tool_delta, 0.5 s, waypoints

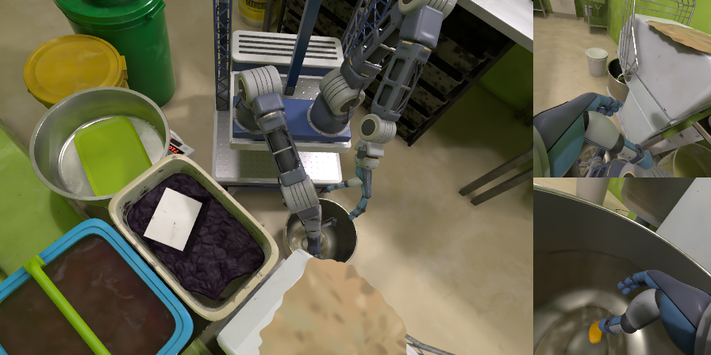R 394 1402 310, 34 94 0, -11 4 -99, 55, tips 12 6 105, 20 73 106, 5 73 106, -8 34 55. L 308 829 318, -70 58 -41, -66 -32 68, 81, tips 13 10 103, 18 -89 104, 3 -89 105, -11 -90 102. Camera 1520, 11 90 42, 99 -12 0

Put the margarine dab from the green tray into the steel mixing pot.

R540484383506508506517t500491500i500508500m500509500r500500500 L500500500500500500500
